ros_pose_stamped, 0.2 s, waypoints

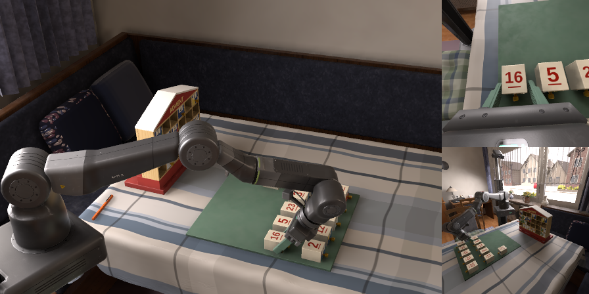R 550 -422 28, -21 54 -81, 93 36 0, 55. Base. Camera -463 -1225 1134, 60 61 -52, 69 -72 -5
pose: {position: {x: 0.5502, y: -0.4224, z: 0.0283}, orientation: {x: -0.541, y: -0.784, z: -0.174, w: 0.251}}
gripper: {position: 0.0546}
base: {forward: 0.0000, left: 0.0000, turn_left: 0.000}

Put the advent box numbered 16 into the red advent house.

pose: {position: {x: 0.5498, y: -0.4226, z: 0.0282}, orientation: {x: -0.537, y: -0.787, z: -0.172, w: 0.251}}
gripper: {position: 0.0466}
base: {forward: -0.0001, left: 0.0000, turn_left: 0.000}
